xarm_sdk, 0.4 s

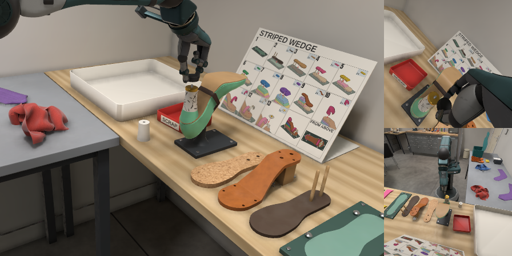R 743 -87 1023, 1 2 -100, 98 -18 0, 14, tips 14 27 124, 16 66 125, 6 45 63. Camera -38 -565 1326, 77 46 -44, 54 -84 8
arm.set_servo_cartesian([743.1, -86.6, 1022.7, 179.9, -1.2, 79.9])
arm.set_gripper_position(125)
arm.move_thumb(14.3, 26.6, 124.1)
arm.move_index(15.9, 66.2, 125.2)
arm.move_middle(6.0, 45.1, 62.7)

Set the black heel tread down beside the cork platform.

arm.set_servo_cartesian([695.8, -104.3, 954.5, 180.2, -3.0, 74.8])
arm.set_gripper_position(0)
arm.move_thumb(15.1, 38.7, 121.1)
arm.move_index(16.9, 55.2, 122.2)
arm.move_middle(6.0, 45.1, 62.6)
